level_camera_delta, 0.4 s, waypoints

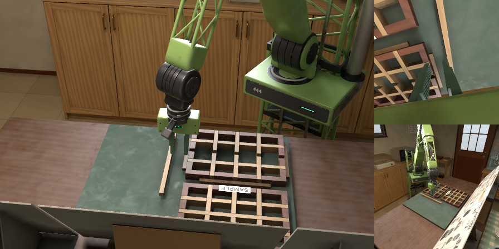R -19 878 1023, 0 100 0, -99 1 11, 27. Camera 954, 0 60 80, 100 0 0

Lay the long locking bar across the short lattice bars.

R467519491500500500500
